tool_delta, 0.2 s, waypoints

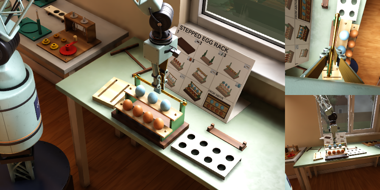R 78 1229 1496, 0 100 0, -66 0 -75, 10. Base. Camera 1390, 0 65 76, 100 -1 0

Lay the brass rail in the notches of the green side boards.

R500500502500500500510 B500500500
